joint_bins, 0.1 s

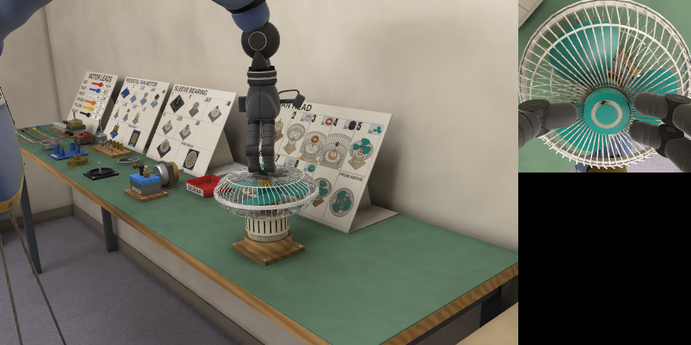R joints 132 52 -133 117 -72 18 -92, 668 -373 189, 0 0 -100, -49 -87 0, 50, tips 0 -37 160, 15 36 162, -15 35 161. Torso joints 625. Base. Camera 278 -1352 490, 34 90 -28, 93 -37 -4

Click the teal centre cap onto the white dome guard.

129 128 129 128 127 129 128 84 128 128 128 128 128 128 128 128 128 128 128 128 128
